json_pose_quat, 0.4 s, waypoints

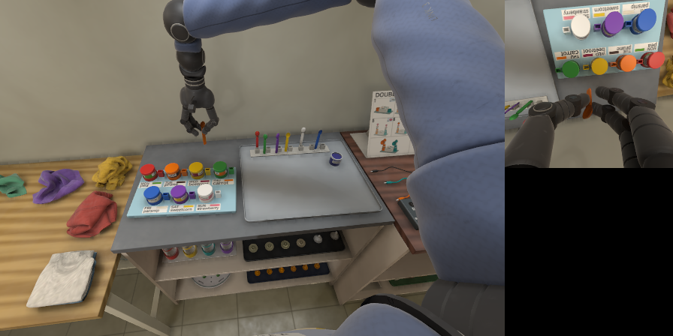R 828 -20 230, 7 4 -100, 36 93 6, 2, tips 0 -10 174, 15 21 178, -15 10 174. Base. Head -15 46. Camera 136 -26 720, 67 -18 -72, -26 -97 0
{"arm": {"position": [0.828, -0.020, 0.230], "rotation": [0.030, 0.186, 0.982, 0.025], "gripper": 0.002, "thumb": [0.000, -0.010, 0.174], "index": [0.015, 0.021, 0.178], "middle": [-0.015, 0.010, 0.174]}, "base": [0.000, 0.000, 0.000], "head": [-0.265, 0.803]}

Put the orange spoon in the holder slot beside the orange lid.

{"arm": {"position": [0.823, 0.068, 0.197], "rotation": [0.036, 0.402, 0.915, 0.021], "gripper": 0.000, "thumb": [0.000, -0.007, 0.174], "middle": [-0.015, 0.007, 0.173]}}
